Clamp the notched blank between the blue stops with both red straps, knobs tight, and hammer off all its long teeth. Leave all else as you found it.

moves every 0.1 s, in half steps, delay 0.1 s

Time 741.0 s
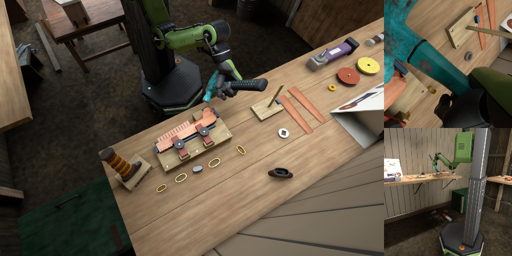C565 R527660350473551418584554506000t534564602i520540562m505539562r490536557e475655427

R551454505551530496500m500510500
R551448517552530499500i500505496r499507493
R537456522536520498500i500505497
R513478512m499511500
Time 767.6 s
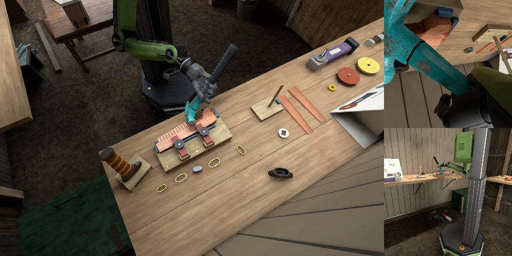C565 R513656350524470408580561500000t534565602i521542563m505540564r490538559e427668435

hold
hold
R531438535499502502500
R566378566498504501500
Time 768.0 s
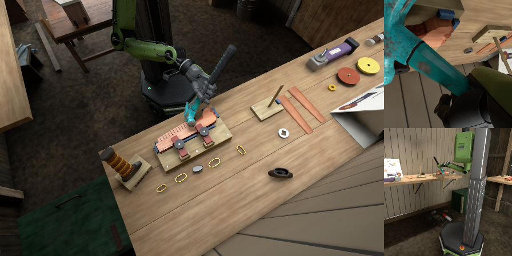C565 R515654352522471407579562500000t534565602i521542563m505540564r490538559e428668435

R559386562
R518468524r499506494
R457572464501498502500
R415638422503494503500
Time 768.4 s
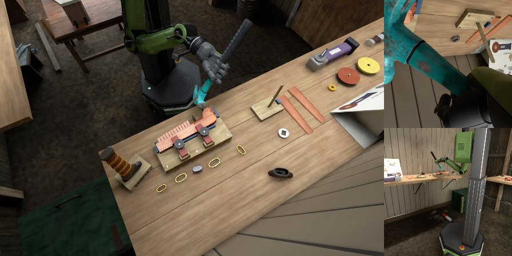C565 R520644357522469407579561498000t534565602i521542563m505540564r490538559e434669435

R427616438m500510499
R470544483501496502500r499506493
R485532495
R488526486
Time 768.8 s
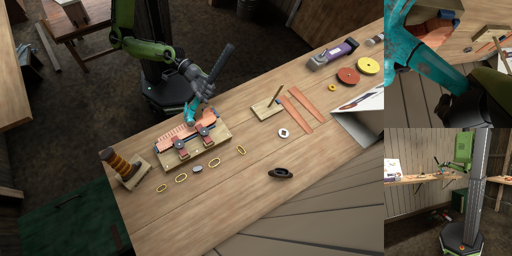C565 R513656351524469408580561501000t534565602i520541563m505540564r489537559e424666434

R492512493
R534450531501502504500
R575384564497504503500r500506494
R568380564m501510499
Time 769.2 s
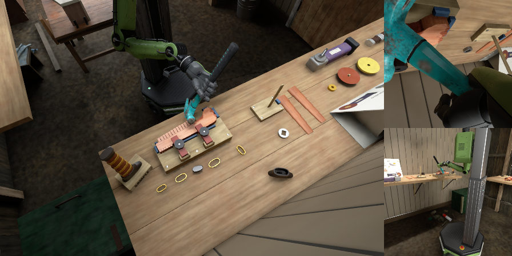C565 R516650353522471407579561499000t534565602i520542563m505540564r490537559e427668435

R524460530
R451584460501496502500
R400664409503492503500
R413638428m499510499
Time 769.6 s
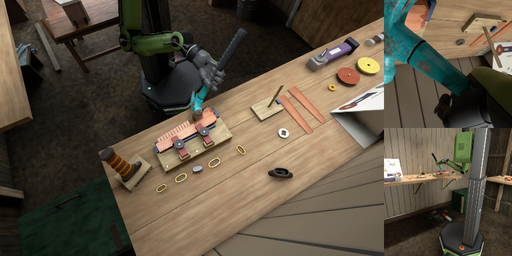C565 R517651353522470407579562499000t534565602i521542563m506540564r490537559e433669435

R461554476
R510496495499498502500r500506493
R510490482498498499500
hold
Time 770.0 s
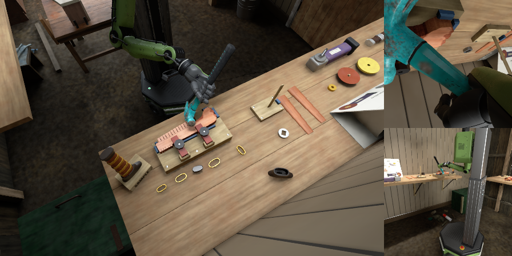C565 R513656350523470407581559501000t534565602i520542563m506540564r490538559e424666434

R496496505
hold
R512480516
R549424554498502508500
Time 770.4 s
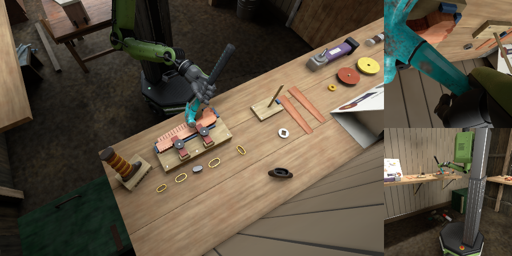C565 R513654349523469408581559500000t534565602i520542563m506540564r490537559e426667434

R575380585499504510500
R557406569
R506492516
R438604444503498503500m499509499
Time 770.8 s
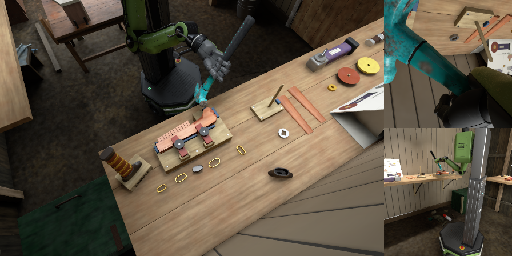C565 R524639360522468408579562498000t534565602i520542563m506540564r490537559e439670436

R390678400505494504500i501505495
R406646424r500506493
R454566474503496505500
R505500491501500502500i501506496 B500500500
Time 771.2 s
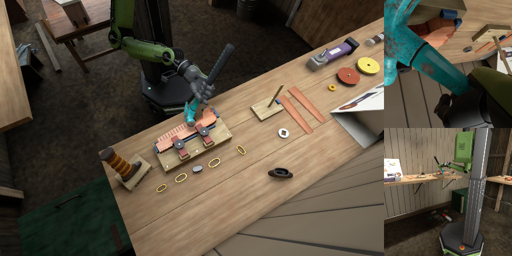C565 R512657352524470408580560501000t535565602i521542563m505540564r490537558e423666434

R509494478
R501496482
R495500503
R496502507494496505500i500505496
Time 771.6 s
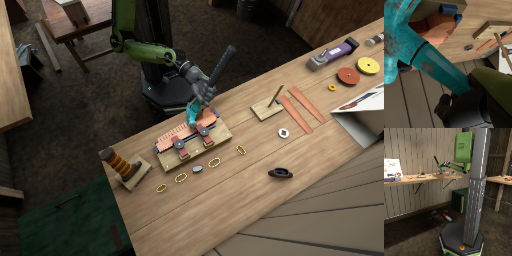C565 R513656349522471407581559501000t535565602i521542563m505540564r491537558e425667434

R501496502m500509498
R515478511497498503500
R532454533499500504500
R545426551499502504500
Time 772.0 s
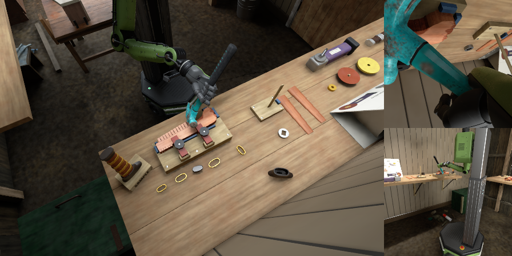C565 R516652351523469408580560500000t535565602i521542563m505540564r491537558e429668434

R537426551505504497500
R502452528522510484500
R469484505538516470500r499506493
R456498495543520463500
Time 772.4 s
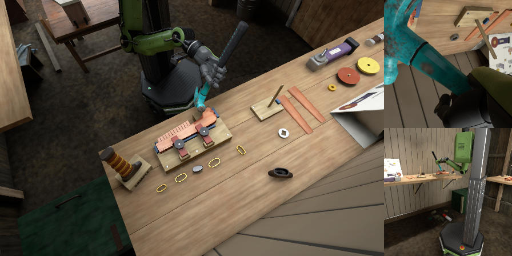C565 R518642356513480403586550501000t535565602i521542563m505540564r490537558e434668433

R456500495543520461500i500504495
R457504497541522462500
R457506495541524462500
R458506493539526460500
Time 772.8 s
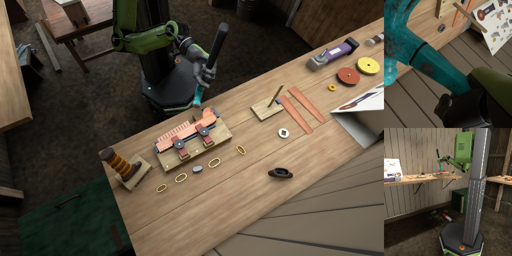C565 R509644354497503400596528498000t535565602i521542563m505540564r490537558e429664430

R458508493538528459500
R459510496538530459500i499505496
R461512498536532459500
R463512499534532456500
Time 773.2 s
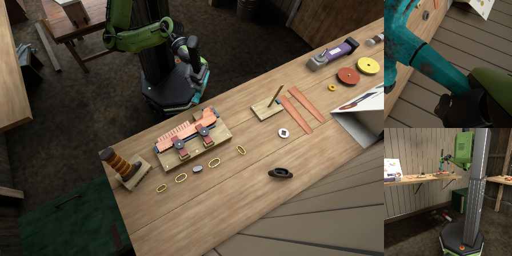C565 R498647352480534408598498478000t534565602i520542563m505540564r490537558e421657425

R462514501532534456500
R463514503530536457500
R463516503528536456500i501505496
R462518501526538456500
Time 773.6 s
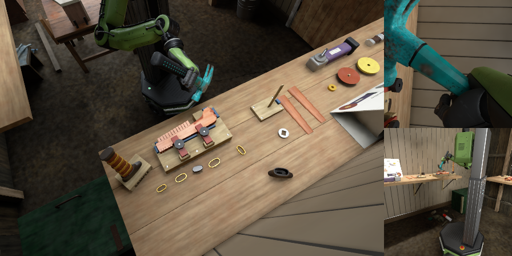C565 R489650352473558423585476452000t534565602i520542563m505540564r490537558e416652422

R461520498524540455500m501509498
R463522497522540455500
R465526498520542456500
R467524498518542455500
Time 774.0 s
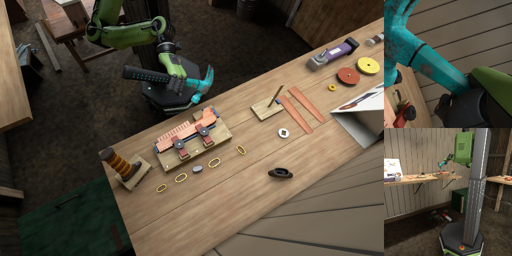C565 R481655351473574438561463430000t534565602i521542563m506540564r490537558e412648421

R468526501514542454500
R468524503512544455500
R468530501511542457500i500505495
R476550497511532466500m499509498
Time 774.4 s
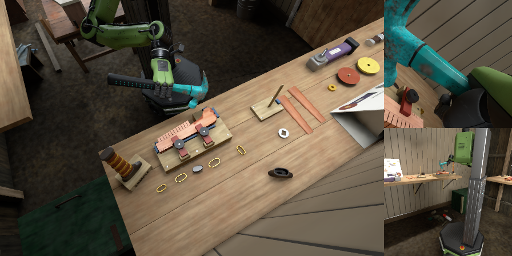C565 R472662351481587454520457412000t534565602i521542563m506540564r490537558e408645421

R481568494511520476500
R487574494511508485500
R492560498509502492500
R499532502506500495500
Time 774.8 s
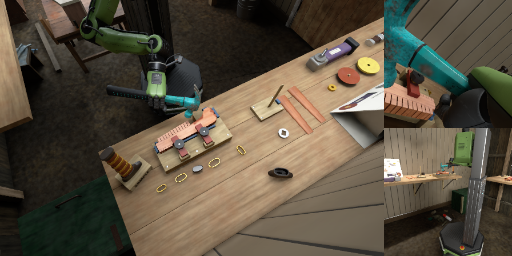C565 R468676350486591461507462408000t534565602i520541563m505540563r490537558e406648425

hold
Rr500506494
hold
R505498504500498494500
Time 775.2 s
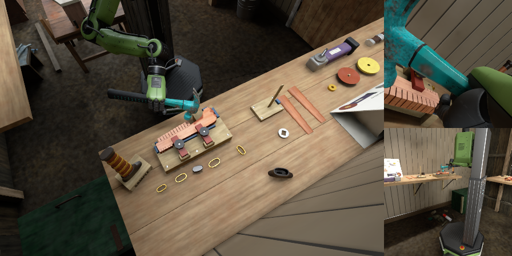C565 R468677350486592462507463408000t534565602i520541563m505540563r490537558e406649425

R505496504500500494500m501509499
R519432514492514477500
R537344530481534452500i501506496
R534288552474546434500
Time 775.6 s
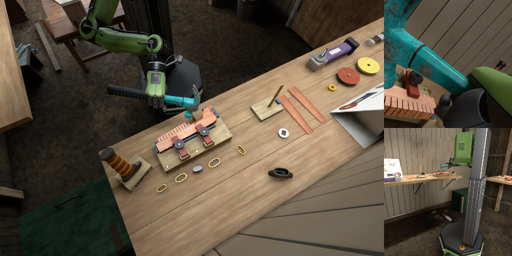C565 R472663352496590457491456410000t534565602i521542563m506540564r490537558e407645422

R514288571474548429500e537462455
R498350560480536448500
R495440530493516475500
R494568479510492514500m499509498r499506494
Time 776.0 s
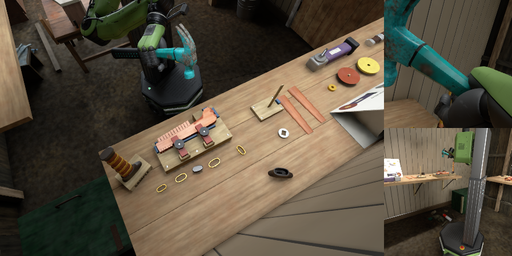C565 R474633362514581444455455423000t534565602i521542563m506540564r490538558e413639415

R486696443531472549500e469546545
R468774442543458563500
R456794468543450557500i500505495
R454750492536454540500
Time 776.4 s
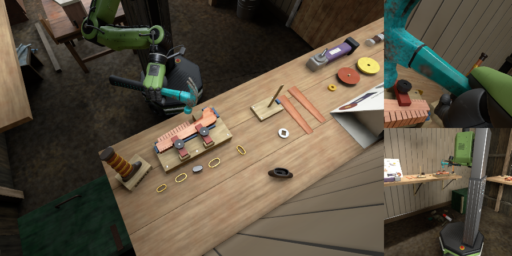C565 R468675353493593464487463408000t534565602i521542563m505540564r490538558e408647423

R491556508508488507500
R504498501501500498500 B500500500
R505506470502498507500m500508497
Ri500505495r499505492
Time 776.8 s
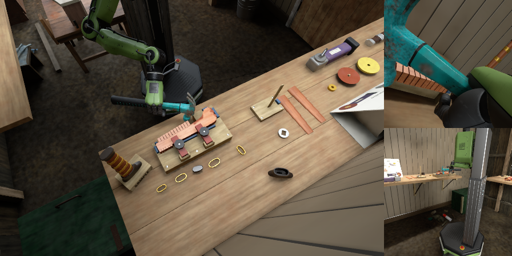C565 R467693352495595469501469405000t534565602i520541562m505540562r490538559e405653430

R495490503
R494484505
hold
Ri500506496m500509501
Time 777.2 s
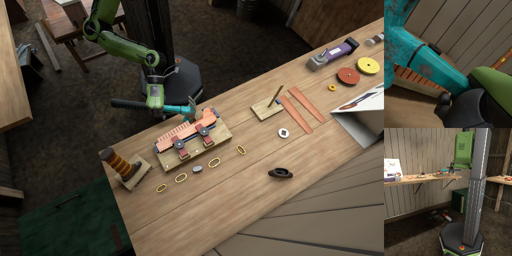C565 R466692352493595469502469405000t534564602i520541562m505540562r490538558e405653429

Rr500505493
R506472506499502496500i500507497
R509434511493506496500e497480482
R515402511490514493500m501510501e504484472
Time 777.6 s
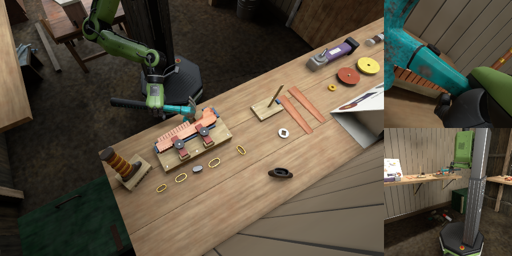C565 R467686352492594467501467406000t534565602i520541563m505540562r490538558e404649428

R525398508491526483500e530504469
R525414501496526480500i501507496m500510501
R514454502
R503484503500504494500e507502498
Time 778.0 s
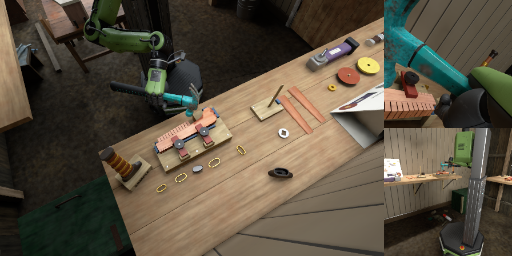C565 R471671353495593464485464408000t534565602i521542564m506540563r490538559e410648424

Re502508499
Re503518497
Re504518495
Rm500509501e504516495
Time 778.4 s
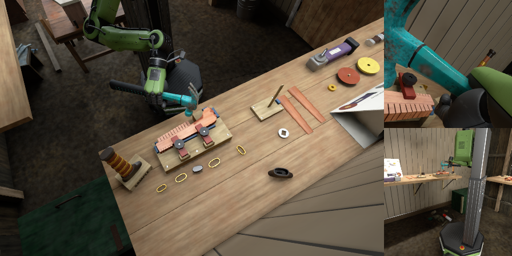C565 R470671353495593465484464408000t534565602i521542564m506540563r490538559e409647425

R512460502486498490500e491496487
R520396498470494476500e468456467
R536354507458486466500i500506495r499505492e455414461
R549344525459478462500e457392464
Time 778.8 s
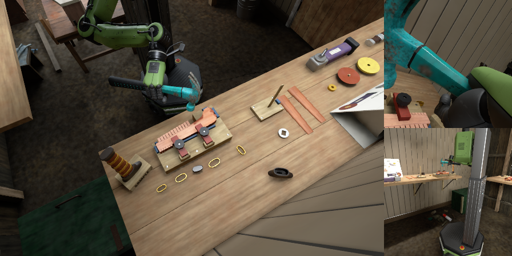C565 R474653351508585448483450415000t534565602i521542564m506540563r490538559e404638420

R545386532471478470500e470414474
R526442518e487456488
R490554491510498507500m499509502e498522508
R449680461533504535500e510598536
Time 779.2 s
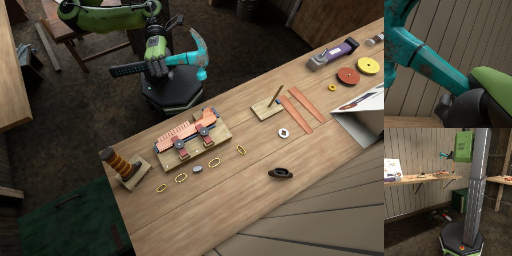C565 R480642355521578441486443419000t534565602i521542563m506540563r490538559e400627417

R426772463551504553500e528648565
R433806500561498548500
R461754532553494533500r499504491
R500534515510498503500
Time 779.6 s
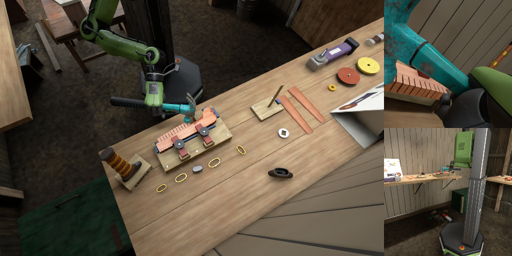C565 R467692352496595469497469405000t534565602i521543563m505540565r490538564e404650428

R498504493503502503500m500509499r499504487 B500500500
R504506487r499505488
Ri500505495m500509499r499505488
Rm500509499
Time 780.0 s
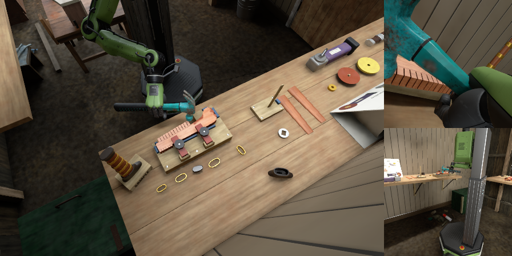C565 R468691352502595468496468405000t534565602i520542563m505540565r490538562e404652430

Rm500509498r500505487
R497492495502502507500
R510430488490502497500
R524362484476504489500m500509498
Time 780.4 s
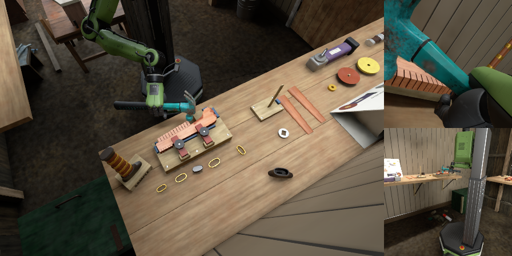C565 R468687351502594465495465406000t534565602i520542563m505540563r490537558e403649428

R537320496469502478500
R540318519468500474500
R541328536469496472500m500510500
R538350541473494473500
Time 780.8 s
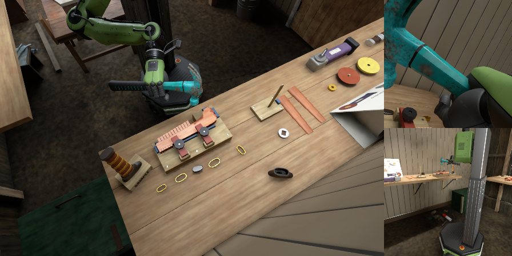C565 R477650352516582444488446417000t534565602i520541563m505539563r490537557e400631419

R525410528484494483500
R504486507499498498500r499506492
R466614475522504523500
R430726449546510547500i501507497m500511501
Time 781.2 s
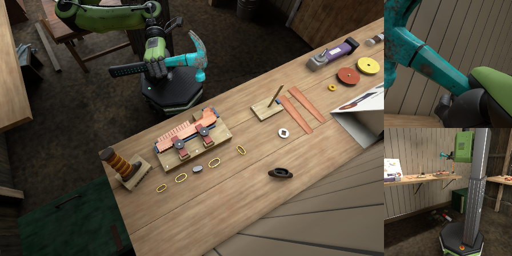C565 R477647354516580443489444418000t534565602i520541562m505539563r490537557e399628418

R423792470562506552500r499506493e546674575
R443802516564500542500e564668584
R478674531e539598550
R505458506492498500500r499505488e488486486
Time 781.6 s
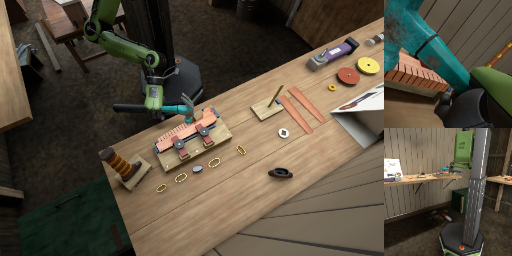C565 R467692354499595470495470405000t534565602i521543564m506541566r490538563e406653431

R496504478504502507500 B500500500
R499500481i500504495e512502495
Rr500505488e514512494
Rm500509498r500505488e514522494
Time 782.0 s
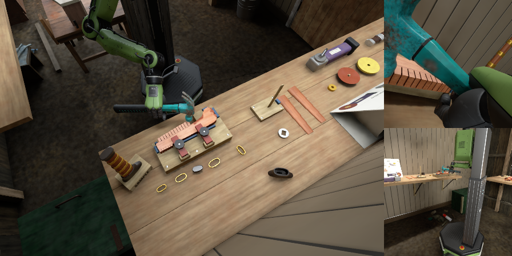C565 R467692352501595470495470405000t534565602i521542563m505541565r489538562e405650431

Re514520494
R492504493m500509497r500505487
R492504493505502510500
R497472491498502506500i500504496r500505487
